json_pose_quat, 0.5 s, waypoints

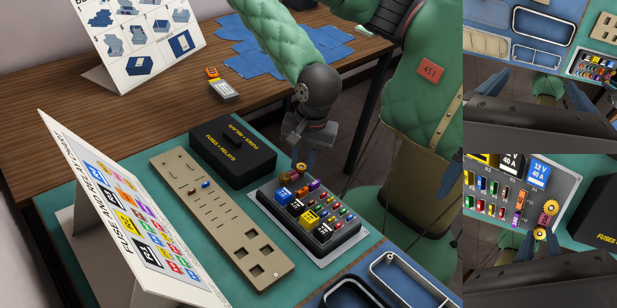R 561 -70 72, -1 0 -100, 55 -84 -1, 23. L 615 283 279, 0 0 -100, 0 -100 0, 110. Camera 1098 323 686, -47 -57 -68, -79 61 3
{"right": {"position": [0.561, -0.070, 0.072], "rotation": [0.002, -0.959, -0.284, 0.002], "gripper": 0.023}, "left": {"position": [0.615, 0.283, 0.279], "rotation": [0.000, -1.000, -0.001, 0.001], "gripper": 0.110}}

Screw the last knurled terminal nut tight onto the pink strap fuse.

{"right": {"position": [0.562, -0.071, 0.071], "rotation": [-0.002, -0.964, 0.267, 0.001], "gripper": 0.015}}
